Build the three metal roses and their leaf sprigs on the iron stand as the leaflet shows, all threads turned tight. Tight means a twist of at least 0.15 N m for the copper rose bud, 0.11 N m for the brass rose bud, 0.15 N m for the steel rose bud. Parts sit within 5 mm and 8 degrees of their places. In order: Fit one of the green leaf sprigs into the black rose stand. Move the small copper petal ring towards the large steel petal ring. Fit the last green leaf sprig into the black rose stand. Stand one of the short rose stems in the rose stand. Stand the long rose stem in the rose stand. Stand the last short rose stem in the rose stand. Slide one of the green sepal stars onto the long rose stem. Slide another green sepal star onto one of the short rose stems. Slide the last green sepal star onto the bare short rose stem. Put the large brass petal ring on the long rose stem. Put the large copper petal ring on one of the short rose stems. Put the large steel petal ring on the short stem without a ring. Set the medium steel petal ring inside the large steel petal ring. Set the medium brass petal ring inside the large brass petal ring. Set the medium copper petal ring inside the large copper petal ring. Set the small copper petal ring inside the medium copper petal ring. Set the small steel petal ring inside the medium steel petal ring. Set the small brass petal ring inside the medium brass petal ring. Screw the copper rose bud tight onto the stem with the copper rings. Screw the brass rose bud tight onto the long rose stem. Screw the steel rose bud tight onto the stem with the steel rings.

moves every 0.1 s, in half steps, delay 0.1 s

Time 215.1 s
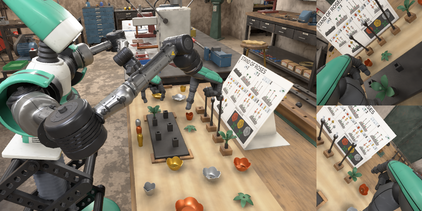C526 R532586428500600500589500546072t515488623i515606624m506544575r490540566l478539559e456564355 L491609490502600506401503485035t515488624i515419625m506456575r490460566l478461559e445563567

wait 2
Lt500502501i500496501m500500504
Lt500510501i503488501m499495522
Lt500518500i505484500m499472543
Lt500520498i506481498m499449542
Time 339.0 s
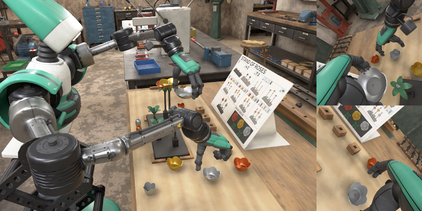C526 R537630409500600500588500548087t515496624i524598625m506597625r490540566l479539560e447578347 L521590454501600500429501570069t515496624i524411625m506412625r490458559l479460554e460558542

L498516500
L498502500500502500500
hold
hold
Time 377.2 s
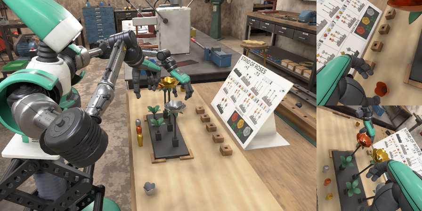C526 R484588448500600500551500586063t515508624i524585625m506586625r490540566l478539560e450571349 L524627535502600500416501554045t515483624i524423625m506423625r490460566l479461560e427576583

R492554423500460502500
R494556423498460500500
R496558423498460500500
R499558421500460500500
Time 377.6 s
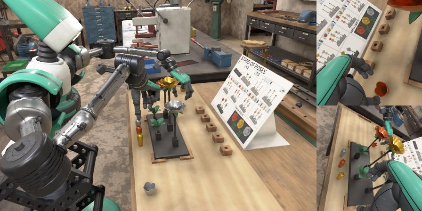C526 R483600432499600499525501597063t515508624i524585625m506586625r490540566l478539560e434575340 L524627535502600500416501554045t515483624i524423625m506423625r490460566l479461560e427576583

R501558422500460500500
R502558424498460500500
R504558424498460500500
R506558424500460500500
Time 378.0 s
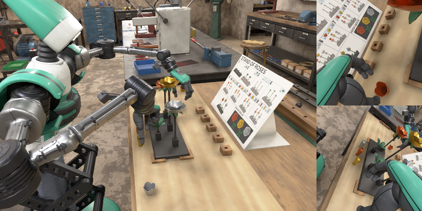C526 R483612416499600499497501600063t515508624i524585625m506586625r490540566l478539560e425575337 L524627535502600500416501554045t515483624i524423625m506423625r490460566l479461560e427576583

R508558424500460500500
R510554431498462498500
R511548437498466498500
R510540449498472500500
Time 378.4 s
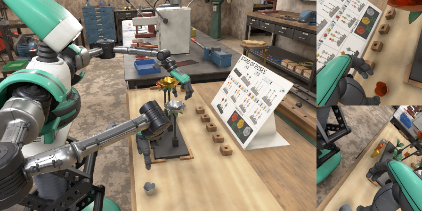C526 R485623401500600500470500595063t515508624i524585625m506586625r490540566l478539560e425576337 L524627535502600500416501554045t515483624i524423625m506423625r490460566l479461560e427576583

R508530461500478500500
R504516478
R501506492498496500500
hold
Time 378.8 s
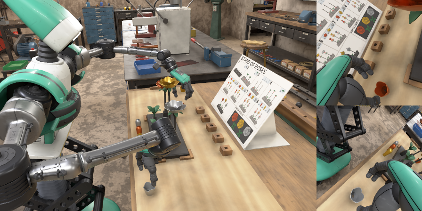C526 R486629394500600500458499591063t515508624i524585625m506586625r490540566l478539560e426577337 L524627535501600500416501554045t515483624i524423625m506423625r490460566l479461560e427576583

hold
L500512500500506502500
L498526500500508502500
L498534500500506500500
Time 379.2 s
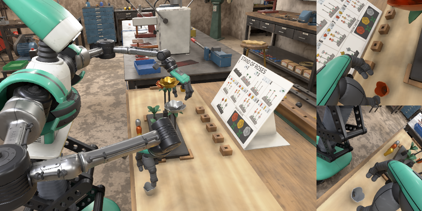C526 R486629394500600499458500591063t515508624i524585625m506586625r490540566l478539560e426577337 L524629535501600500417501556045t515483624i524423625m506423625r490460566l479461560e427577582

L500534500
L500532500
L500526500
L500520500
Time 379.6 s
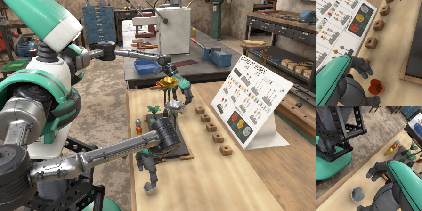C526 R486629395500600499458500591063t515508624i524585625m506586625r490540566l478539560e426577337 L524636535501600500418501558045t515483624i524423625m506423625r490460566l479461560e427579582

L500516500
hold
hold
hold
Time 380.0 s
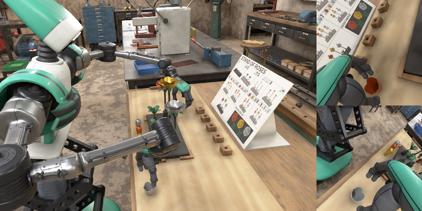C526 R486629394500600499458500591063t515508624i524585625m506586625r490540566l478539560e426577337 L524639535501600500418501558045t515483624i524423625m506423625r490460566l479461560e428580582

Lt500497500i500503500m500502500
Lt500495500i500505500m500504500
Lt500495500i500505500
Lt500496500i500505500m500504500
Lt500496500i500505500m500504500
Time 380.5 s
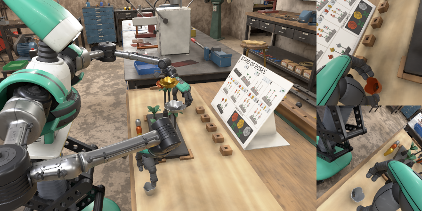C526 R486629394500600499458500591063t515508624i524585625m506586625r490540566l478539560e426577337 L524638535501600500418501558035t515479624i524429625m506427625r490460566l479461560e428580582

Lt500496500m500504500
Lt500498499i500501499m500499500
Lt501495499i500502499m500500499r500500497l500500498
hold
